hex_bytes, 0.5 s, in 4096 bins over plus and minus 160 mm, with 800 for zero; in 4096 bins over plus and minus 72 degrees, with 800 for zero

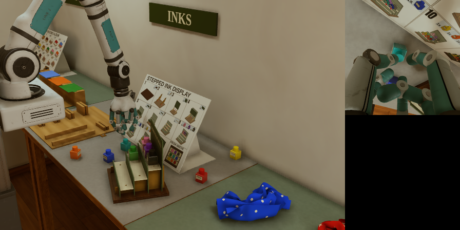R -190 662 1433, 7 100 -5, 29 -7 -95, 30, tips 0 -25 147, 23 -7 146, -12 -17 93, -14 19 147, -23 -7 147. Base. Camera 1617, 0 38 92, 100 0 0

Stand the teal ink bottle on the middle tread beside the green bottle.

7B47C29F0800800800CEA800800800800800800800800800800800800800800800800800800
